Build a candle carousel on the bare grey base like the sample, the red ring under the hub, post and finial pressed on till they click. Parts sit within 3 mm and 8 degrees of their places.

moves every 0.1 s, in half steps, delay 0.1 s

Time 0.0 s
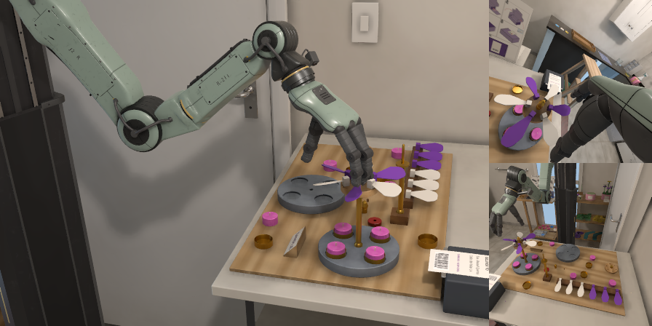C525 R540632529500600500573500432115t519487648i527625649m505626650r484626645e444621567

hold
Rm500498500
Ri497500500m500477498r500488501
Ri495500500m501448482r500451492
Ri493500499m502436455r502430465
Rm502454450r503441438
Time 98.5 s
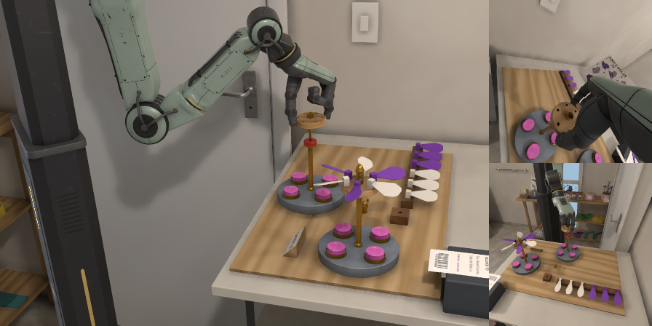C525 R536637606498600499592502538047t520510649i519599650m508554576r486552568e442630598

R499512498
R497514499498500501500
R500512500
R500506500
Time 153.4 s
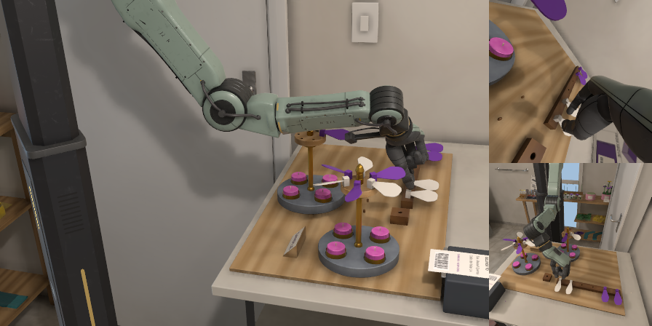C525 R593675591528596490533500595005t519539648i521574650m508552589r487548579e488620586

hold
R500512500t500497501i500503500
R500524500
R500528500
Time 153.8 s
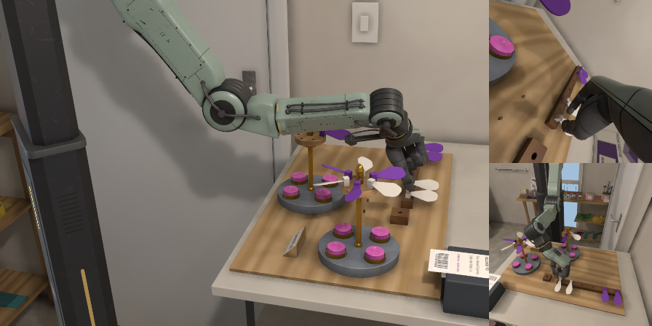C525 R593676591528596490533500595006t519538648i521574650m508552589r487548579e488620586

R500524500t500499500
R500516500
hold
hold
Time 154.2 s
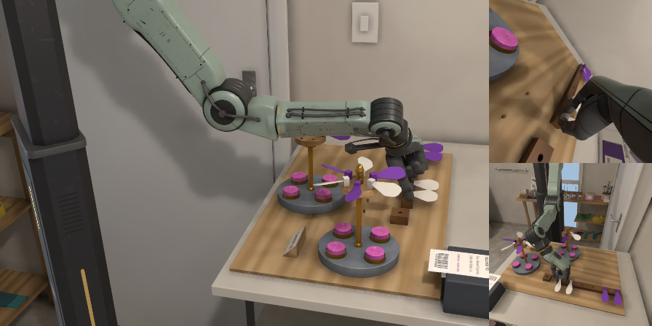C525 R593681591528596490533500595009t519536649i521576650m508552589r487548579e488620586

hold
Rt500503500i500498500
R500502500t500506500i500495500
hold
Rt500505500i500495500
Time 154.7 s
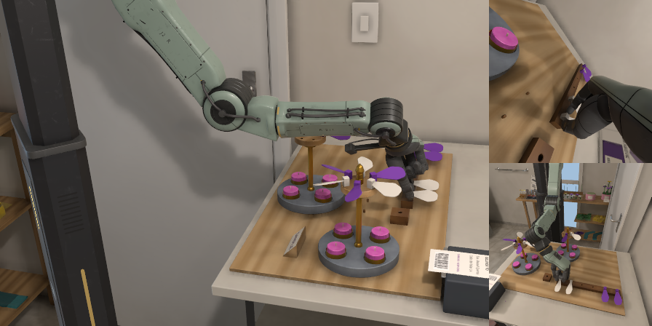C525 R593682591528596490533500595004t519540649i521573650m508552589r487548579e488620586

Rt500505500i501495500
Rt500503500i501495500
R500498500t500503499i500497499
R500486500t501507497i501493497m500500497r500500498
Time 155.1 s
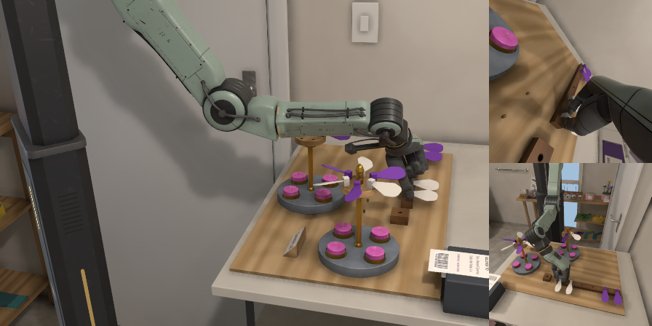C525 R593681591528596490533500595000t519542650i522570651m508552589r487548579e488620586

R498468501t501511496i501490496m500500496r500500496
R492446497500504500500
R484428491500508500500m500500496r500500496
R470424484500514500500m500500496r500500497
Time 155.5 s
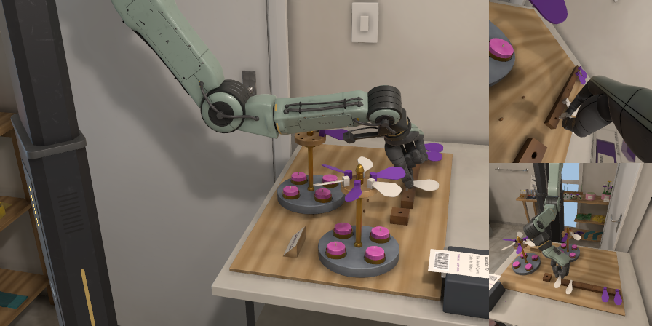C525 R592675591528596490534500594000t519543648i522569650m508552586r487548576e487621586

R455428479500520500500m500500496r500500497
R445430474500526500500m500500496r500501497
R439432470500530500500
R436434469500534500500m500500496r500501497
